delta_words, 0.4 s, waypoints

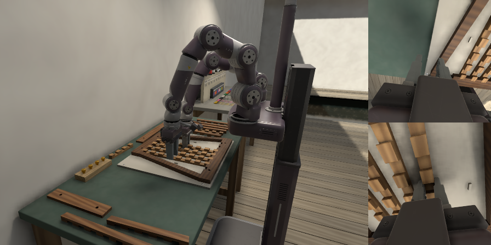R 17 540 1153, 0 100 0, 38 0 92, 22. L -44 436 841, 0 100 0, 39 0 92, 34. Base. Camera 566, 0 33 94, 100 -1 0

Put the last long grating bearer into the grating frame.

R down 1 near 1 tipaway 0 open 15 L right 0 B500500500
